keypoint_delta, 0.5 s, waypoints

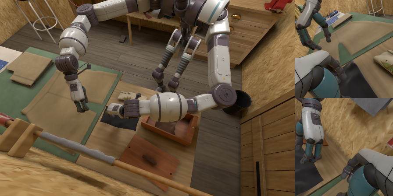R -352 756 366, 3 99 -13, 20 -14 -97, 36, tips 21 29 153, 30 86 154, 6 86 154. L -163 822 327, 0 100 2, 96 0 -27, 46, tips 21 -25 153, 30 -91 155, 6 -91 155. Camera 1690, 2 88 48, 100 -2 0

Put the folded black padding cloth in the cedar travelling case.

R500500500499501504501500496t500500500i500501500m500500500 L498545503506500500497501499t500500500m500500500
